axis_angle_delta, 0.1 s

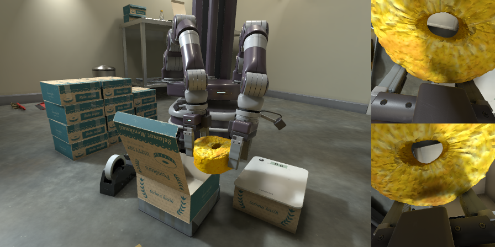R 539 -2 206, 2 7 -100, 91 -41 -1, 85. L 600 129 205, 10 -9 -99, -90 41 -13, 85. Camera 1167 50 496, -94 -14 -31, -16 99 2

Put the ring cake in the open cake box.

right position: 1.4 -4.6 0.1; rotation: -0.72 -0.14 0.68 0.6
left position: 1.1 -4.9 0.0; rotation: -0.53 -0.52 0.67 0.8
